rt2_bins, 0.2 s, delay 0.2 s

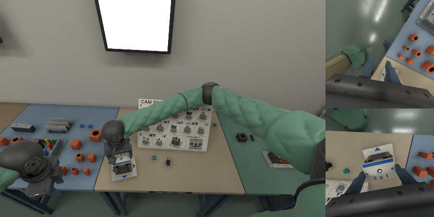R 650 -21 999, 0 0 -100, 49 87 0, 83. L 648 222 1101, 0 0 -100, 87 -50 0, 33. Base. Camera 274 112 1681, 49 -54 -69, -70 -71 5

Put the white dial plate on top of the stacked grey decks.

0 128 128 123 128 128 128 74 128 128 128 128 128 128 178 128 128 128
